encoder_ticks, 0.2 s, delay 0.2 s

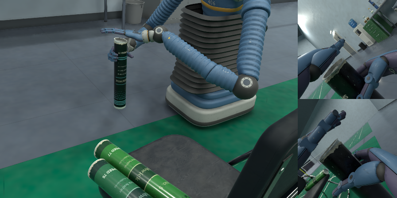R joints 36 35 -38 116 16 -8 107, 691 -10 498, 17 98 1, 98 -17 4, 65, tips 11 6 145, 22 87 142, 6 85 143, -10 88 137. L joints 60 35 -57 125 4 -46 44, 706 -47 523, 50 -37 -78, -61 49 -62, 32, tips 62 -120 83, 27 -161 111, 4 -172 118, -19 -162 112. Torso joints 52. Camera 1385 1251 1080, -49 -71 -50, -84 53 7
2457,2447,1616,3367,2231,1956,3260,65,11,6,145,22,87,142,6,85,143,-10,88,137,2733,2444,1394,3474,2092,1521,2552,32,62,-120,83,27,-161,111,4,-172,118,-19,-162,112,52

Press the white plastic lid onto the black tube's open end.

2458,2447,1616,3368,2231,1955,3260,48,14,28,147,21,68,140,5,75,140,-10,83,137,2719,2446,1385,3460,2071,1539,2558,31,62,-120,83,27,-161,111,4,-172,118,-19,-162,112,52
